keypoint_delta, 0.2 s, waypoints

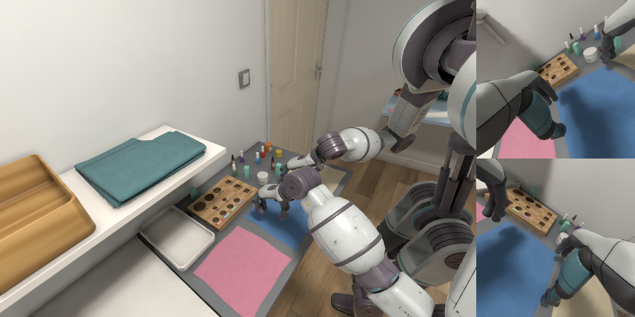R 197 669 741, 1 100 0, -77 1 63, 108, tips 22 -5 153, 30 122 155, 6 125 154. L 72 660 582, 0 100 0, 77 0 -64, 60, tips 21 -18 153, 30 -98 154, 6 -98 154. Base. Camera 755, -5 57 82, 100 9 0

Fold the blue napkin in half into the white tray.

R500516495491500506507500496t500505500i500496500m500494500 L499518501500500499500499500t500500500i500500500 B500500500
